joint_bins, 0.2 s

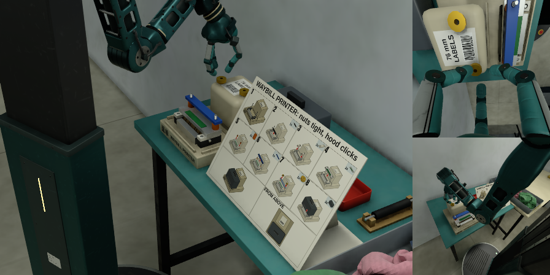R joints 3 6 112 -32 -92 -133, 436 -77 207, 0 0 -100, -51 86 0, 33, tips 0 -25 152, 22 13 152, -22 12 152. Torso joints 828. Base. Camera -843 -955 994, 68 49 -55, 59 -81 0

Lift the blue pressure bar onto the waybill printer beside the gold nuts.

128 116 151 108 96 155 58 128 128 128 128 128 128 128 128 128 128 128 128 128
